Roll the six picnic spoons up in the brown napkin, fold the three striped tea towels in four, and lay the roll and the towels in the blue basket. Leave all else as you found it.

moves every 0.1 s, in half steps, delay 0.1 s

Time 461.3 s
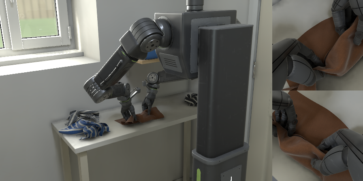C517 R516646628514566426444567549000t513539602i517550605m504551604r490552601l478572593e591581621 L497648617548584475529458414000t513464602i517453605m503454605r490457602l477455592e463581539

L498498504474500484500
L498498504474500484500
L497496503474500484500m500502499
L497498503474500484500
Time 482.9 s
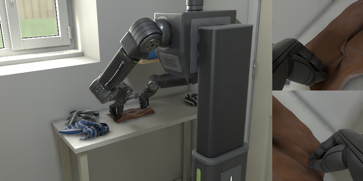C517 R510649661500600500448500585000t513535605i518545606m504543605r489544602l477544592e591585616 L475650631500600500552500415000t513468605i518457606m503458605r489457603l476455592e467583540

Rt503522490 Lt500494500
Rt503511496i500495498m500497499 Lt500493500
Rt502502499i503500500m500499500 Lt501490497m501503499
Lt503477489i498511495m501507496
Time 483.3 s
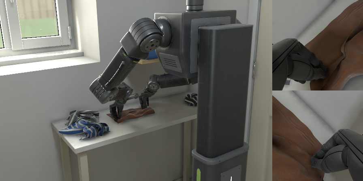C517 R510649661500600500448500585000t510538604i515543606m503542605r489542602l477544592e591585616 L475650631500600500552500415000t512466606i518458605m503461606r490462602l476460592e467583540

Lt505464480i497520490m502510494
Rt501503499 Lt506462477i496523488m502511493
Lt506466479
hold
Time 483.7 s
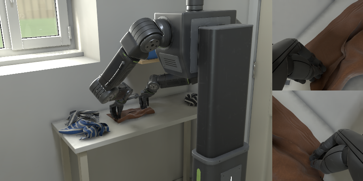C517 R510649661500600500448500585000t512537604i519544606m503542606r489542602l477544592e591585616 L475650631500600500552500415000t511457603i518459605m503462605r490462602l476460592e467583540

hold
Rt501504499
Ri499497499
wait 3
Ri500497499
hold
hold
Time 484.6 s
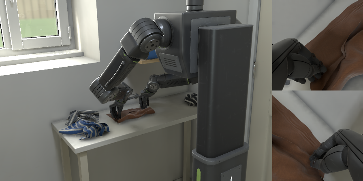C517 R510649661500600500448500585000t512537604i519544606m503542606r489542602l477544592e591585616 L475650631500600500552500415000t512455602i519460605m503462605r490462602l476460592e467583540

hold
hold
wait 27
R502492496 L501494499501498501500
R504488493504498502500 L502488496503498503500
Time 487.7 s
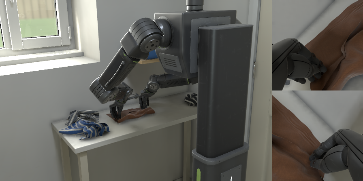C517 R510649661500600500448500585000t512537604i519544606m503542606r489542602l477544592e591585616 L475650631500600500552500415000t512454602i519460605m503462605r490462602l476460592e467583540

R506484492 L503486494506498503500
R506484492506500503500 L503486494506500503500
R504484493506500503500 L503486494506500503500
R503484492506500503500 L503486494506500503500
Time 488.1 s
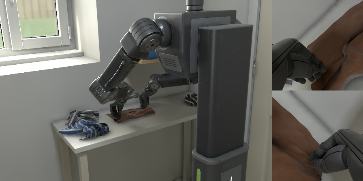C517 R510647660499600502447498585000t512537604i519544606m503542606r489542602l477544592e594586616 L475648630498600502553503415000t512454602i519460605m503462605r490462602l476460592e467584539

R503484492506500503500 L503486494506500503500
R504484493 L503486494506500503500
R504488496504500502500i499497499 Lt501509502i499499500m500496500r500496500l501496500
L503494497t500509501i500498500
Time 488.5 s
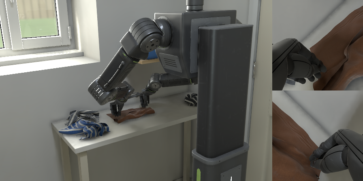C517 R510644659497600505447494585000t512537604i519544606m503542606r489542602l477544592e596586616 L475646630497600505553506415000t512454602i519460605m503462605r490462602l476460592e466584537

Li500499500
Lt499505500i500501500
Lt499502500i500503499m500499500
Lt499502500i500503499
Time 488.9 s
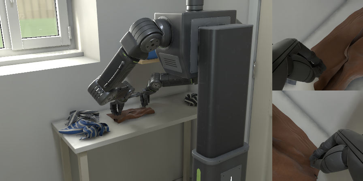C517 R511644659497600506447493585000t512537604i518544606m503542606r489542602l477544592e596586616 L475645630496600506553507416000t512458601i519457606m503460604r490458602l477457592e466584537

L501498499497500500500t498505501i501500500m500497501r500498501l499498500
L501500499496500498500t498509502i501497501m499494502r500497500l499496500
L503500500494500497500t498516502i501490502m499491501r500493500l500493500
L503502500494500497500t497512502i500494502m499492502r500496500l500496500
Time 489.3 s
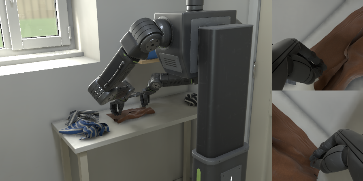C517 R511644659497600506447493585000t512537604i518544606m503542606r489542602l477544592e596586616 L475645630497600504553505416000t512460601i521456606m503459605r490456602l477454592e466584537

L504500502494500497500t498513501i500492501m500490501r500492500l500493500
L503500500494500497500t500505500i499498499m501496500r500496500l500496500
L503500500494500497500t501508500i499493499m501492499r500492500l500494500
L503500500494500497500t501502501i499498499m500498500r500498500l500497500
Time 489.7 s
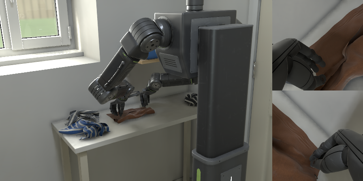C517 R511644659497600506447493585000t512537604i518544606m503542606r489542602l477544592e596586616 L476645630499600501553501415013t510474603i520449607m503449606r490448602l477447592e467583539

L503500500494500497500t501506501i499493500m500493500r500493500l500493500
Ri500497499 L503500500493500496500t501502501i499497499m500497500r500497500l500496500
L503500500t501507501i499492500m500492500r500492500l500492500
L503502500496500496500
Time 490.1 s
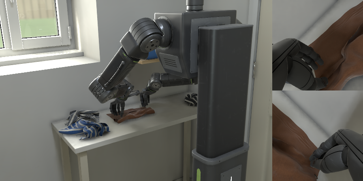C517 R511644659497600506447493585000t512537604i518544606m503542606r489542602l477544592e596586616 L476646630501600497553497415024t511479604i519442606m503443605r490442602l477441592e467583540

L503500500497500497500t501504501i499496500
Li499499499
hold
hold
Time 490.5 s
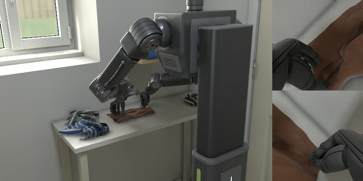C517 R511644659497600506447493585000t512537604i518544606m503542606r489542602l477544592e596586616 L477646630503600496553495415034t512484605i518438605m503437606r490437602l477436592e467583541

hold
L501500499
L501502499
L500506497
L500508497
L500510497
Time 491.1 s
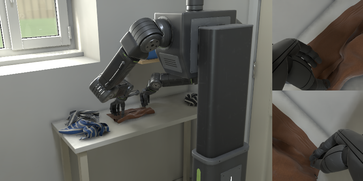C517 R511644659497600506447493585000t512537604i518544606m503542606r489542602l477544592e596586616 L477647630503600496553495415034t512484605i518437605m503437606r490437602l477436592e467583541

L503510497
L503510497
L501508499
L500508497
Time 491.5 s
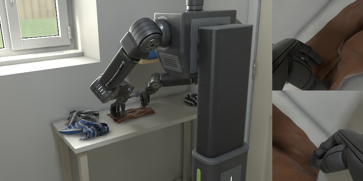C517 R511644659497600506447493585000t512537604i518544606m503542606r489542602l477544592e596586616 L477649630503600496553495415034t512484605i518437605m503437606r490437602l477436592e468583541

L500508497
L500508497
L501506499
L501502499
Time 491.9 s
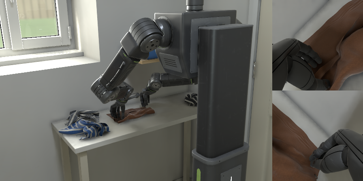C517 R511644659497600506447493585000t512537604i518544606m503542606r489542602l477544592e596586616 L477650630503600496553495415034t512484605i518437605m503437606r490437602l477436592e469584542

hold
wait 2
Lt500496500i500502500m500504500r500503500l500501500
Lt500493500i500505500m500506500r500505500l500503500
Ll500504500
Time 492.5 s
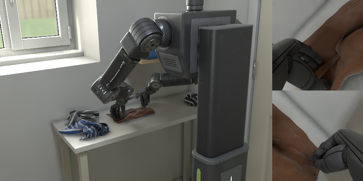C517 R511644659497600506447493585000t512537604i518544606m503542606r489542602l477544592e596586616 L477651630503600496553495415031t512482605i518438605m503439606r490438602l477436592e469584542

Lt500494500i500505500m500506500r500505500l500504500
Lt500495500i500505500m500506500r500505500l500504500
Lt500495500i500505500m500506500r500505500l500505500
Lt500495499i500505500m500506499r500505500l500506500
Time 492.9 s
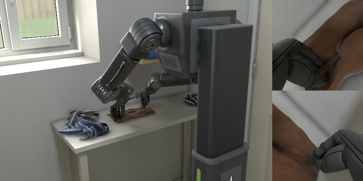C517 R511644659497600506447493585000t512537604i518544606m503542606r489542602l477544592e596586616 L477651630503600496553495415016t512475605i518445605m503447606r490445602l476441592e469584542

Lt500495500i500505500m500506500r500505500l501506500
Lt500495500i500505500m500506500r500505500l501506500
Lt500496500i500505500m500505500r500505500l500506500
Lt500495500i500505500m500506500r500505500l500506500
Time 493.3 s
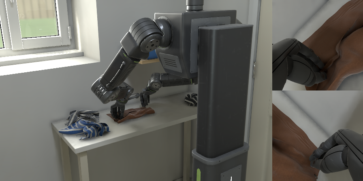C517 R511644659497600506447493585000t512537604i518544606m503542606r489542602l477544592e596586616 L477651630503600496553495415004t513469605i518451605m503454606r490451602l477449592e469584542

Lt500495500i500505500m500506500r500505500l500506499
Lt500495500i500506500m500506500r500505500l500506499
Lt500493499i500506499r500505500l500506500
Lt500492499i500507498r500505500l500505500
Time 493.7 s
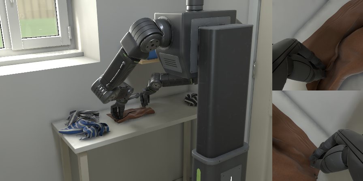C517 R511644659497600506447493585000t512537604i518544606m503542606r489542602l477544592e596586616 L477651630503600496553495415000t513467606i518455606m502459607r490457602l477456591e469584542

Lt501488496i499506498m501505497r500504500
Lt503474489i498514495m502509495
Lt505460478i497522489m502513492
Lt506458476i498524488m502513492
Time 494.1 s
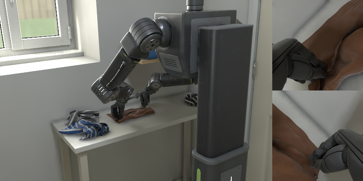C517 R511644659497600506447493585000t512537604i518544606m503542606r489542602l477544592e596586616 L477650630503600496553495415000t512465605i517456606m504459607r490461602l477460592e469584542

hold
hold
Lt506460476
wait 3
L502494496501500501500
L503488494503500503500
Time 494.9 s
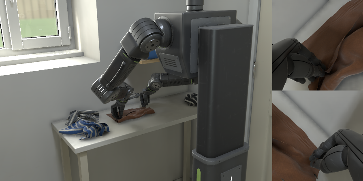C517 R511644659497600506447493585000t512537604i518544606m503542606r489542602l477544592e596586616 L477650630503600496553495415000t512463605i518455606m502459607r490462602l477460592e469584542

L503484494506500503500
L504482493507500504500
L504484493507500504500
L504484493507500504500
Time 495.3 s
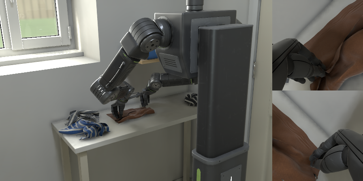C517 R511644659497600506447493585000t512537604i518544606m503542606r489542602l477544592e596586616 L477648630501600498553498415000t512463605i518455606m502459607r490462602l477460592e468584540

L504484493506500503500
L504484493506502503500
L503488494
hold
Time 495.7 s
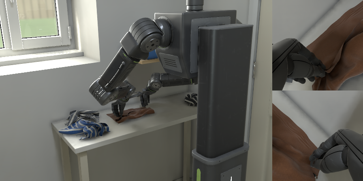C517 R511644659497600506447493585000t512537604i518544606m503542606r489542602l477544592e596586616 L478646629499600502553502415000t512463605i518455606m502459607r490462602l477460592e467584538

hold
hold
R499496499494500500500 L503492494503500500500
R497494500490500498500t501502499i499498499m500499499r500501500l500501500 L505484487504498499500e488496490
R496494501486500497500t501495500i500504500m500505500r500506500l499506500 L506480483506498497500
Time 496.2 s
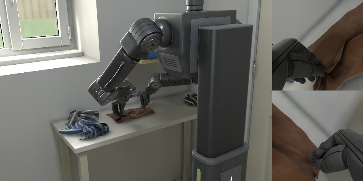C517 R511644659497600505447494585000t512537604i518544606m503542606r489542602l477544592e596586616 L478645629498600503552503415000t512463605i518455606m502459607r490462602l477460592e467584537

R496494501486500497500t500496501i500502500m500503500r500504500l500504500 L505480482506500497500
R496494501486500497500t501492501i500507500m500508501r500507500l500506500 L508480482506500497500
R497494500486500497500t500497501i499502500m500503500r500502500l501502500 L508480482504500499500
R497494500487500498500t500493500i499507500m500507500r500507500l501506500 L508482482504500499500
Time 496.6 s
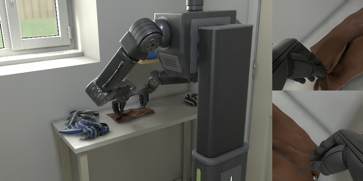C517 R510643659499600497447502585002t512532605i518547606m503546606r489547602l477549592e594585618 L479642626500600506553506415000t512463605i518455606m502459607r490462602l477460592e464584534

R497496500487500498500t500489500i500510500m500511500r500508500l500508500 L509484480504500499500
Rt500488500i500511500m500511500r500508500l500508500 L509488480504500499500
Rr500508500l500508500 L510490479
Rl500506500 L512494478503500500500
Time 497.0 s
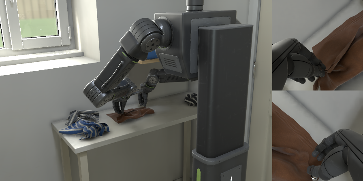C517 R509643659500599490447509584023t512522605i518557606m503558606r489556602l477557592e592583619 L480639623500600509553507416000t512463605i518455606m502459607r490462602l477460592e463584530

L513496476
L513496476503500503500
L513496476
L513496476
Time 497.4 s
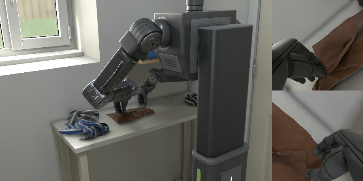C517 R509642659500599489447509584030t512518605i518560606m503560606r489561602l477563592e592583619 L482638620500599510553509416000t512463605i518455606m502459607r490462602l477460592e462585527

L512496475501500501500
L512496475
L513498476501500501500
L510498485
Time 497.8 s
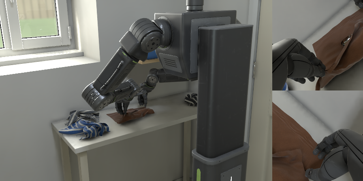C517 R509643659500599489447509584030t512518605i518560606m503560606r489561602l477563592e592583619 L484638615499599511553510416000t512463605i518455606m502459607r490462602l477460592e462585523

hold
hold
hold
hold
R497498497
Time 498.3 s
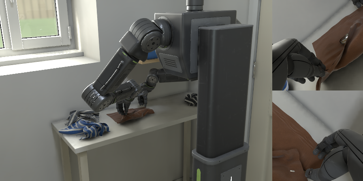C517 R509643659500599489447509584030t512518605i518560606m503560606r489561602l477563592e592583619 L485637614499599512553510416000t512463605i518455606m502459607r490462602l477460592e462586522

R492500494499500499500
R489500494
R487502493
R487502493499500499500t500501500
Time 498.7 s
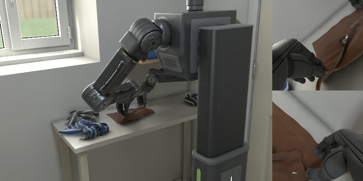C517 R508643659501599489447510584030t512518605i518560606m503560606r489561602l477563592e591583619 L485637614499599512553510416000t512463605i518455606m502459607r490462602l477460592e462586522

R487502493
R489500494500500497500
R489500494
R489500494499500499500i500499500m500499500r500499500l500499500
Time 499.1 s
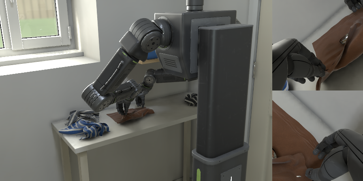C517 R505643658502599488447511584029t512519605i518560606m503560606r489561602l477563592e588583618 L485637614499599512553510416000t512463605i518455606m502459607r490462602l477460592e462586522

R487502493499500499500
R487502493
R487502493499500499500
R489502494499500499500
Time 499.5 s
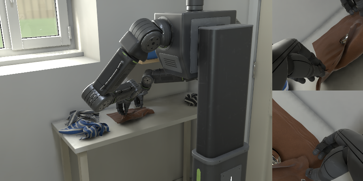C517 R503644657503599488447512584028t512519605i518559606m503559605r489560602l477562592e585583618 L485637614499599512553510416000t512463605i518455606m502459607r490462602l477460592e462586522

R489502494499500499500
R489502494499500499500
R490504493499500499500
R490504493497500497500
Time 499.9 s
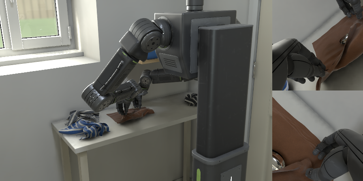C517 R501644656504599487448513584028t512519605i517559606m503559605r489560602l477562592e582583617 L485637614499599512553510416000t512463605i518455606m502459607r490462602l477460592e462586522

R493508496
R497508497497500497500
R499510499
R501508499496500498500
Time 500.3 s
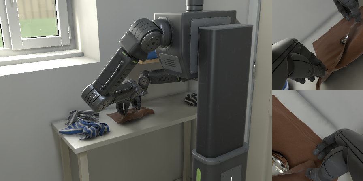C517 R500646655506599485448516584028t512519605i517559606m503559605r489560602l477562592e579582616 L485637614499599512553510416000t512463605i518455606m502459607r490462602l477460592e462586522

R501508499496500498500
R501508499496500498500
R500510500497500497500
R501510499497500497500
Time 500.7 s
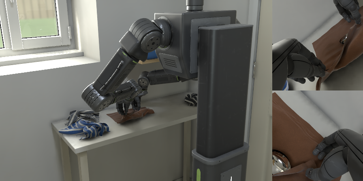C517 R499648655507598483448518583028t512519605i517559606m503559605r489560602l477562592e578582616 L485637614499599512553510416000t512463605i518455606m502459607r490462602l477460592e462586522

R501510499496500498500
R501508499
hold
hold
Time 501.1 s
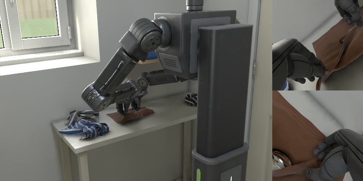C517 R499650655508598481448521583028t512519605i517559606m503559605r489560602l477562592e576581616 L485637614499599512553510416000t512463605i518455606m502459607r490462602l477460592e462586522

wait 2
Rt500504500i500496500m500497500r500497500l500499500
Rt500507500i500493500m500494500r500495500l500496500
Ri500493500r500495500
Rt500506500i500493500m500494500r500495500l500496500
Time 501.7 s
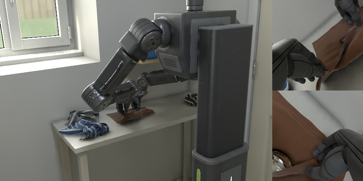C517 R499650655508598481448521583019t512523605i518555606m503555606r489556602l477560592e576581616 L485637614499599512553510416000t512463605i518455606m502459607r490462602l477460592e462586522

Rt500506500i500493500m500494500r500495500l500495500
Rt500506500i500493500m500494500r500495500l500495500
Rt500506499i500492499m500494499r500495500l500495500
Rt500506500i500492499m500494500r500495500l500495500
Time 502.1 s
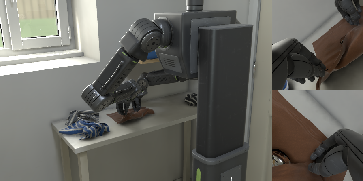C517 R499650655508598481448520583005t513530605i518547606m503548606r489550602l477554592e576581616 L485637614499599512553510416000t512463605i518455606m502459607r490462602l477460592e462586522

Rt500506500i500493499m500494500r500494500l499494500
Rt500505500i500495499m500495500r500494500l500494500
Rt500507499m500494499r500494500l500494500
Rt502516494i499492497m501496498r500494500l500492500
